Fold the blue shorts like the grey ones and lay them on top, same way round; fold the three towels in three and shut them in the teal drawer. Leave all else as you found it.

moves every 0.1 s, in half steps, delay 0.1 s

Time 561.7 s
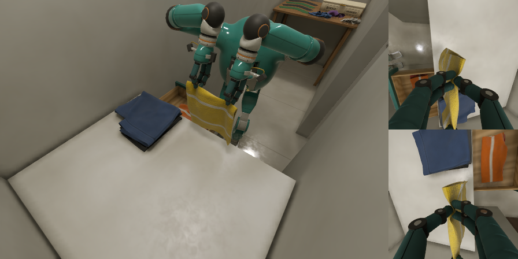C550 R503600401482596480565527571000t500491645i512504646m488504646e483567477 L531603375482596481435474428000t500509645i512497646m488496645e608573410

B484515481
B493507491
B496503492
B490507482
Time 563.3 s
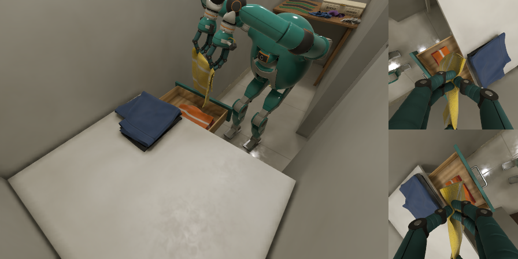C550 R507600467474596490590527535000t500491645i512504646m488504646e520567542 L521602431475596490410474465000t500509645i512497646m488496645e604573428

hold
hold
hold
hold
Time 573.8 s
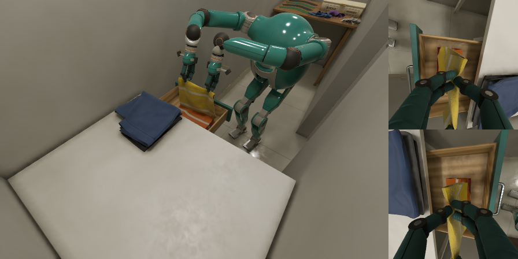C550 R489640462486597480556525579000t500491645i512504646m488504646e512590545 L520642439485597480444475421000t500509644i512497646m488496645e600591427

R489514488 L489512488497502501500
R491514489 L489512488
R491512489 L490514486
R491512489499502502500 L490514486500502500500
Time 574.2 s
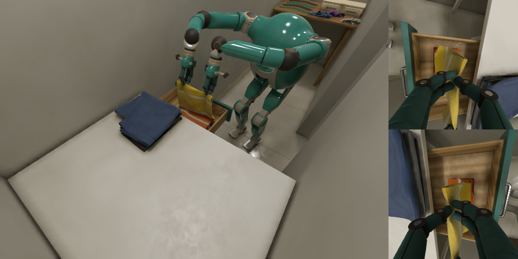C550 R487643459485597479557526578000t500491645i512504646m488504646e512592542 L518644436485597479444474422000t500509644i512497646m488496645e599592428

R491512489 L490512486
R492512490 L490512486499502502500
R492512490 L491512489
R492512490497502501500 L491512489
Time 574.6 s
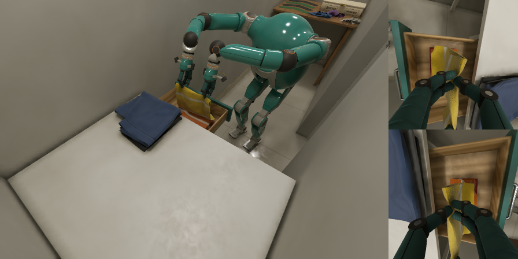C550 R485645456484596479557526578000t500491645i512504646m488504646e513594540 L516647434484596479443474422000t500509644i512497646m488496645e598594428

R492510490 L491510489
R492510490 L492510490
R494510491 L492510490499502502500
R494510491500502500500 L492512490
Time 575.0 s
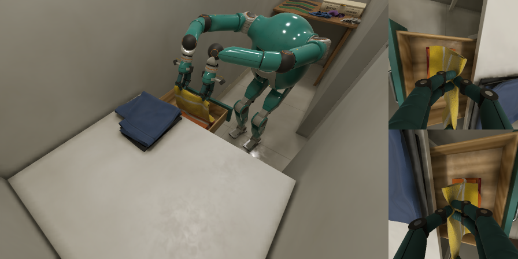C550 R483648454484596478558527577000t500491645i512504646m488504646e514595538 L514650431484596479442473423000t500509644i512497646m488496645e597595429

R493510493 L494510491
R495510494 L494508491
hold
L498502499
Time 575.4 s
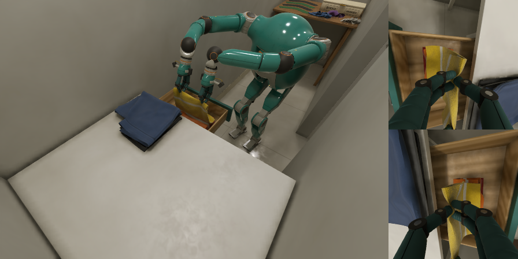C550 R482650453484596478559527576000t500491645i512504646m488504646e515597536 L513651429484596479442473423000t500509645i512497646m488496645e596597430

hold
hold
R498500499
hold
hold
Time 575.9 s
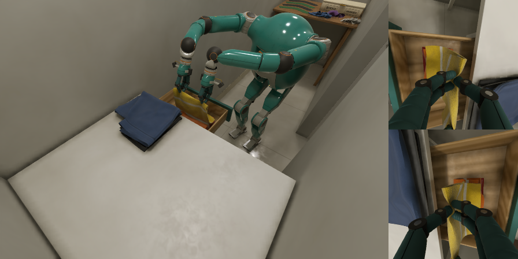C550 R482650453484596478559527576000t500491645i512504646m488504646e515597536 L513652429483596479442473423000t500509645i512497646m488496645e596597430

hold
R498502496 L498502496
R496506492499500502500 L496506492499502502500
R495508489 L495508489
R492510490499500502500 L493508488497500501500
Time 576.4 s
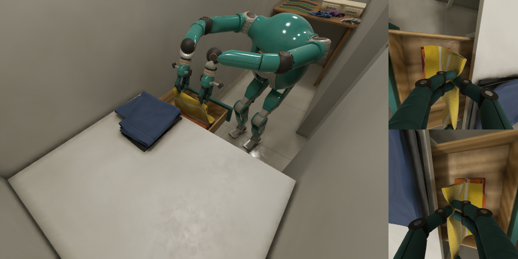C550 R481651451483596478558528576000t500491645i512504646m488504646e515597534 L512653428483596478442472424000t500509645i512497646m488496645e596597430

R492510490 L492510490
R494510491499500502500 L494512491
R495510489 L493510488499500502500
R493512488499500502500 L493510488
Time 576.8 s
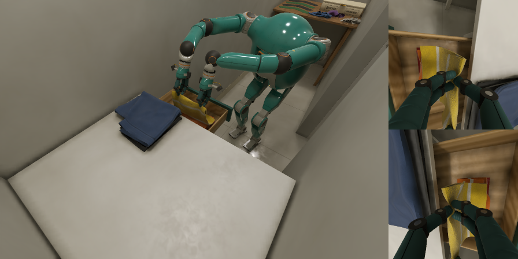C550 R480653449483596477558529576000t500491645i512504646m488504646e517599531 L510655426482596477442471424000t500509645i512497646m488496645e595599431

R493514488498500503500 L495512489497500501500
R494514491 L495514489
R492514490499500502500 L493514488498500503500
R493514488498500503500 L492514487498500503500
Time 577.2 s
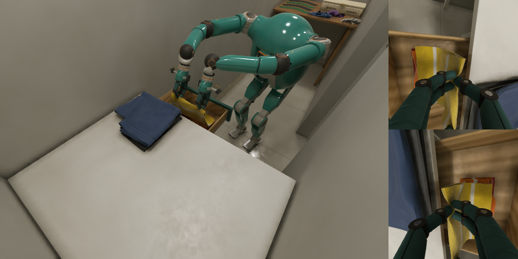C550 R478656446481595475558531576000t500491645i512504646m488504646e518601529 L509658423481595475442469425000t500509645i512497646m488496645e595600432

R493516488496500502500 L493516488496500502500
R494516491496500502500 L494516491
R497516493 L496516492498500503500
R501516496498500503500 L501518496498500503500
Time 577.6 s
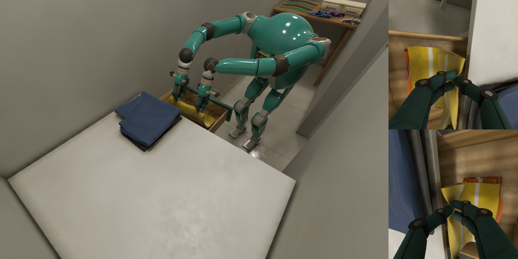C550 R477659444480594474557533575000t500491645i512504646m488504646e519603527 L508661421480594474442467425000t500509645i512497646m488496645e594602432

R503518499 L504520501496500502500
R505520506497500501500 L507520505
R506520509 L507518507
R506516509 L506514509
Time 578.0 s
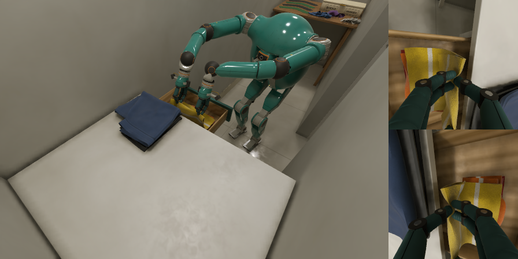C550 R478664445479594472557535574000t500491645i512504646m488504646e517605530 L509666422479594472443465426000t500509645i512497646m488496645e596604430

R510512510 L508514510
R511512512 L509514511
R510512514 L511512512
R510512514 L510510514
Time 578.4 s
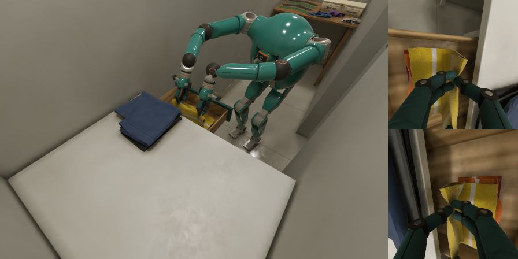C550 R480666447478594472557535574000t500491645i512504646m488504646e515606534 L511668424479594472443465426000t500509645i512497646m488496645e597605429

R511512512 L510512514
R511512512 L511512512
R511512512 L511510512
R508510513 L509510511
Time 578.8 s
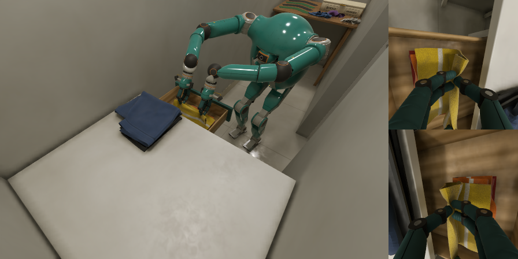C550 R483669450478594472557535574000t500491645i512504646m488504646e514606538 L513671427479594472443465426000t500509645i512497646m488496645e598606427

R508510513 L509512511
R509510511 L509512511
R508510510e497496512 L508510510
R508510510e496496509 L508510510
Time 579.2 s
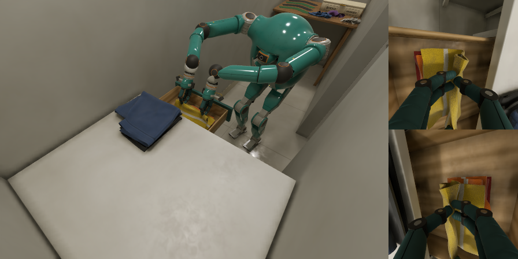C550 R484671453478594472557535574000t500491645i512504646m488504646e512607541 L515673430479594472443465426000t500509645i512497646m488496645e599607426

R509508508 L508508510
R508508510 L508508510
R506506509 L506506509
R506508509 L506508509
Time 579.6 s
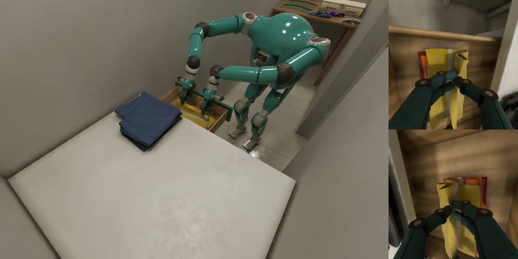C550 R486673455478594472557535574000t500491645i512504646m488504646e512607543 L517675432479594472443465426000t500509645i512497646m488496645e600608425

L504506505
R502502501
hold
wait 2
R503502502 L503502502
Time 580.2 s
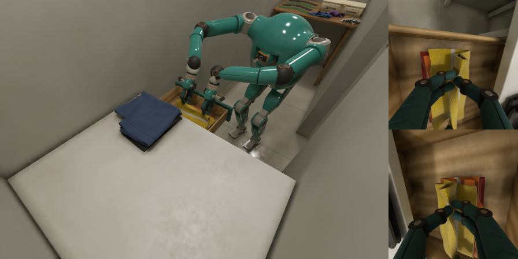C550 R487674456478594472557535574000t500491645i512504646m488504646e511607543 L517676432479594472443465426000t500509645i512497646m488496645e600608425

R505504506 L505504506
R506506509498498499500 L507506507
R506508509 L507506507
R507508507 L507508507
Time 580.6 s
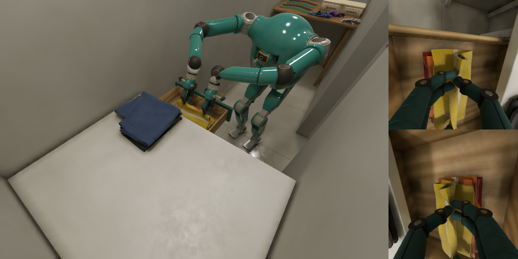C550 R488675457479594472557535574000t500491645i512504646m488504646e511607546 L518677434479594472443465426000t500509645i512497646m488496645e600609425

R508508506 L507508507499500502500
R507508507 L507510507
R509508508 L506510509
R508510510 L506510509
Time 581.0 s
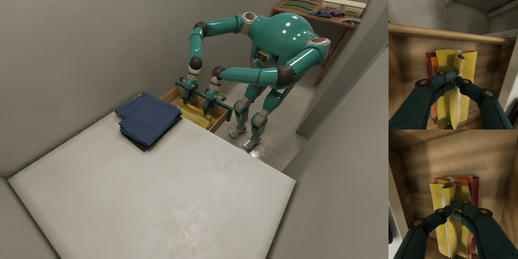C550 R490677459479594472557535574000t500491645i512504646m488504646e510608547 L520679436478593472443464426000t500509645i512497646m488496645e601610424

R506510509 L506508509
R507510507 L507510507
R507510507 L507510507498498499500
R507512507 L507510507
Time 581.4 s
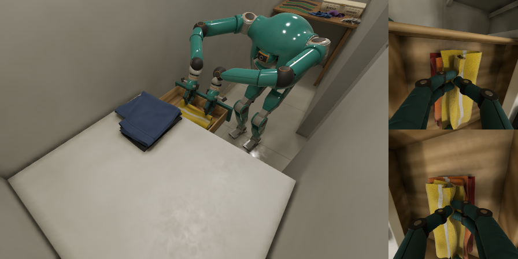C550 R491679461479594472557535574000t500491645i512504646m488504646e510609549 L521681437478593471443464426000t500509645i512497646m488496645e601611424

R505510506 L504508508
R504508505 L505510506
R504508505 L505508503
L503504502
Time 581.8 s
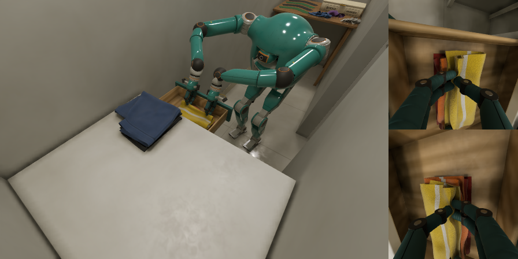C550 R492681462479594472557535574000t500491645i512504646m488504646e510609550 L523683439479593471443464426000t500509645i512497646m488496645e601612424

R502502501
hold
hold
R499500497t500526485i500479489m500479489 L498500496t500475485i500521488m500517491
R496500495t500518490i500487493m500488493 L496500495t500483491i500512493m500509495
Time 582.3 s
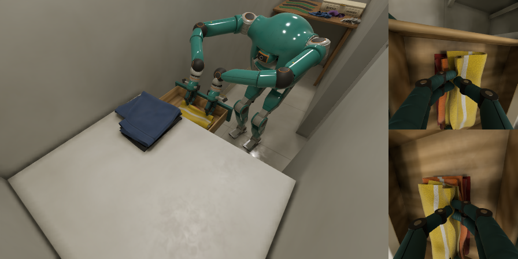C550 R492682462479594472557535574000t500491645i512504646m488504646e510610550 L523683439479593471443464426000t500509645i512497646m488496645e601612424

Rt500502497i500503498m500504498 Lt500499497i500496498m500495499
Rt500490500i500514500m500515500 Lt500511500i500484500m500486501
Rt500487501i500516501m500516501 Lt500513501i500483500m500485502
Rt500487502i500515501m500514502 Lt500513502i500484501m500487502
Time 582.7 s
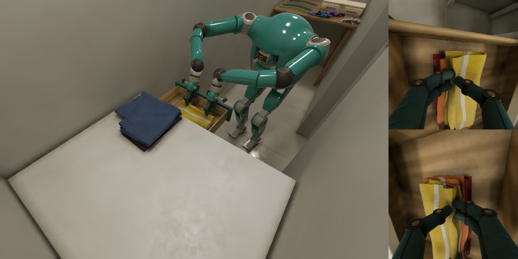C550 R492681462479594472557535574014t500484645i512515646m488515646e510610549 L522683438479593471443464426014t500516644i512486646m488485645e601612424

Rt500494501i500506501m500506501 Lt500505501i500493501m500494501
Rt500499500i500501500 Li500499501m500498501
Rm500499500
Lm500501500
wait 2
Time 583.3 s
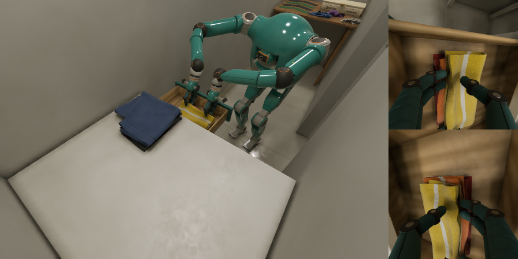C550 R492681461479594472557535574025t500478645i512521647m488520647e510610549 L522683438479593471443464426025t500522645i512480647m488480647e601612424

R502492501 L502492501503500499500
R502482504 L501484503
R502476504501500498500 L501478503503502499500
R501476503 L502478501504502498500
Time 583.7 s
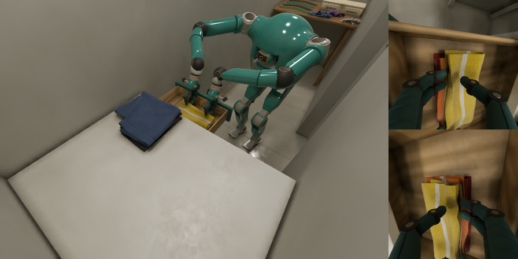C550 R492678462479594472557535575025t500478645i512521647m488520647e509608550 L522680439479594473443466426025t500522645i512480647m488480647e602610423

R500474500504500498500 L500476500504500498500
R500474500 L500474500502500497500
R498472499504500498500 L498472499502500497500
R498472499504500498500 L498472499504500498500
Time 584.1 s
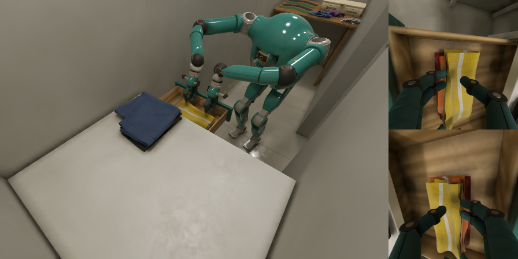C550 R492672462481595474557532575025t500478645i512521647m488520647e509605550 L522675439481595475442469425025t500522645i512480647m488480647e602608423

R499472497504500498500 L499472497504500498500
R497472498504500498500 L499472497504500498500
R495472497502500497500 L497472498504500498500
R498472496502502497500 L497472498502500497500
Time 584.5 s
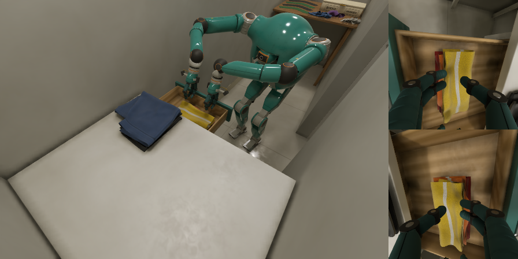C550 R492666462483596477558529576025t500478645i512521647m488520647e510602548 L522668438482596478442472424025t500522645i512480647m488480647e602605423

R496474495504502498500 L496474495502500497500
R496476495504500498500 L496476495
R496478495 L496478495503500499500
R496482495503500499500 L496480495504500498500
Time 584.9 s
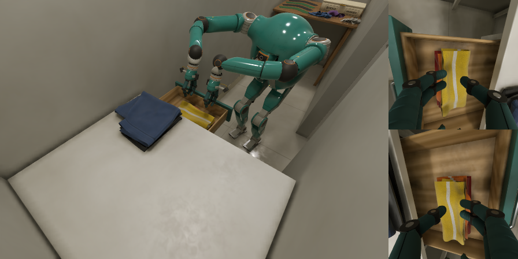C550 R491661461484596479559527577025t500478645i512521647m488520647e511600546 L521663437484597480441474424025t500522645i512480647m488480647e601602423

R498488496 L498488496
hold
L500500500
hold
R500498500t500496500i500504500m500504500 L499500497
R497486498t500488500i500512500m500513500 L496506488496500502500
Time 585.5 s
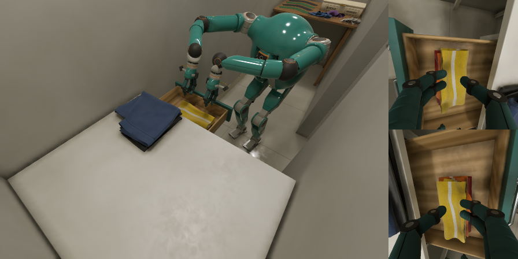C550 R491659460484597480559526577025t500478645i512521647m488520647e511599545 L521661437484597481441475423025t500522645i512480647m488480647e601601424

R495472497t500480500i500520500m500521500 L493512478492500504500
R493464495t500475500i500525500m500526500 L491514474491500506500
R493460495t500473500i500527500m500527500e504476491 L490514472493500507500
R495456494t500473499i500528499m500528499e505474489 L490518472493498507500
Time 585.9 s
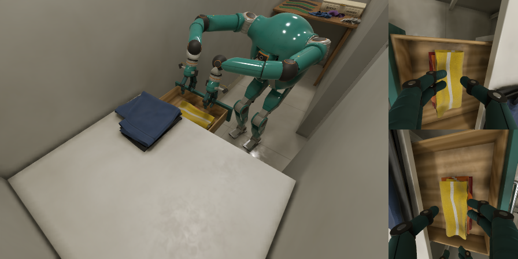C550 R490653460484597479559526577070t500456646i512542647m488543647e512595544 L519664432481595476442469425025t500522645i512480647m488480647e602603423

R493456493t500475500i500524500m500523500e506478492 L490518472491498506500
R493456493t500485501m500515500 L491520474488500507500
R490452493i500510499m500510499 L491518477490500508500
R491450492t500495499 L492520480491500506500
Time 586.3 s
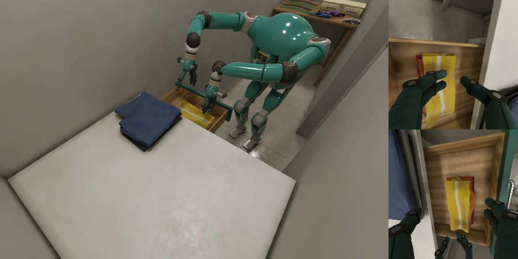C550 R488643458484597479559526577126t500428646i512570647m488570647e513591542 L517668426477592469444461427025t500522645i512480647m488480647e602605422

R493450493t500497499 L494520481492500504500
R492452494 L492520483495500504500
R490452493499502502500 L492520483498500503500
R491454492 L495520487498500503500
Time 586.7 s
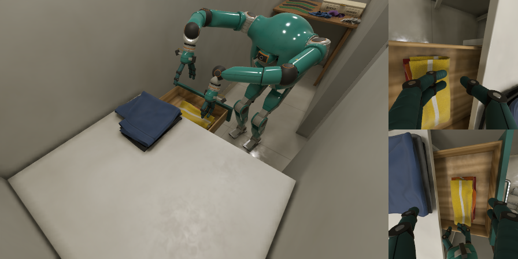C550 R486632457485597479559526577126t500425646i512573646m488573646e515586539 L516672422474590465445456429025t500522645i512480647m488480647e602607422

R493456493 L495518489496500502500
R492458494 L495518489
R492458494499500502500 L496518492499500502500
R493464493 L497516493498500503500
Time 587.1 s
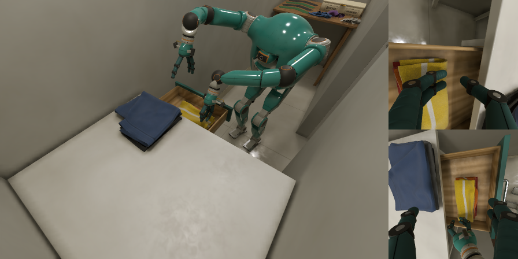C550 R485622455484596479559527576126t500425646i512573646m488574646e518582535 L514676419473589463446454429025t500522645i512480647m488480647e602610423

R495468494 L498514496
R497482498 L498508499
R498494499
L500500500
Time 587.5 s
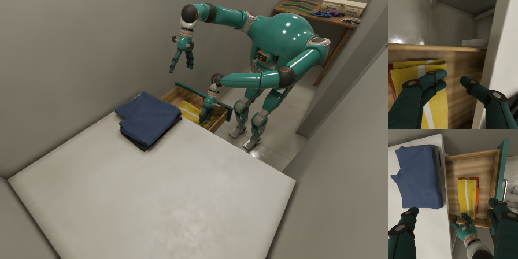C550 R484617454484596478559527576126t500425646i512573646m488574646e519580533 L514679418472588462447453430025t500522645i512480647m488480647e602611423

hold
hold
L500504500
L500508500
L500512500
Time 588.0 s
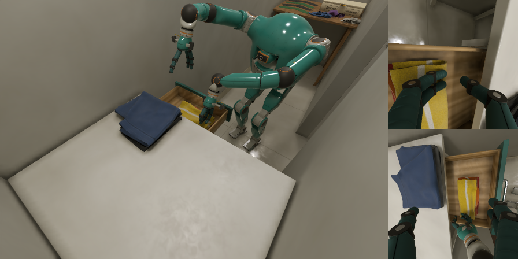C550 R484617454484596478559527576126t500425646i512573646m488574646e519580533 L514679418472588462447453430025t500522645i512480647m488480647e602611423

L498512499
L498512499
L500512500
L501512498
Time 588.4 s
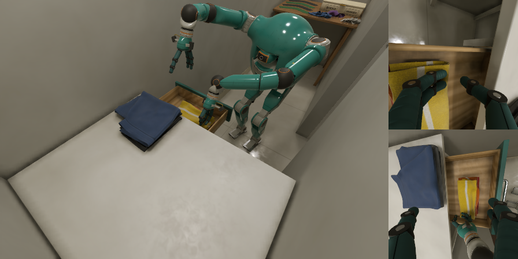C550 R484617454484596478559527576126t500425646i512573646m488574646e519580533 L514682418472588462446453430025t500522645i512480647m488480647e602613424

L501510498e500498500
L500510500
L498510499
L500510500500502500500
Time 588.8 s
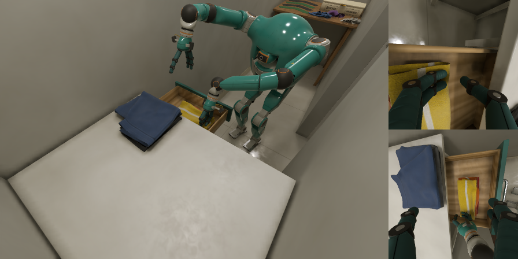C550 R484617454484596478559527576126t500425646i512573646m488574646e519580533 L514684418472588462447453430025t500522645i512480647m488480646e601613424

L500504500
hold
hold
L502484501t500502501i500498500m500497501
